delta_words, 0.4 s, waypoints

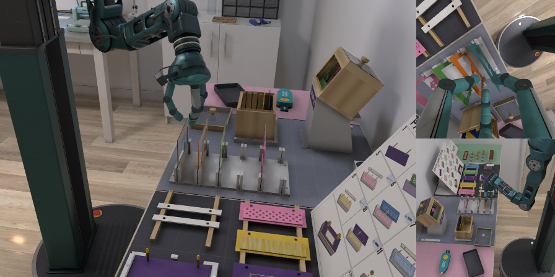R -37 390 810, -1 100 0, -36 0 93, 26, tips 0 -21 152, 19 11 152, -18 11 152. Base. Camera 535, 1 49 87, 100 -3 0

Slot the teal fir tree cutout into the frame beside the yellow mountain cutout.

R left 10 down 13 near 10 tipaway 0 open 1i500500500m499500499 B500500500
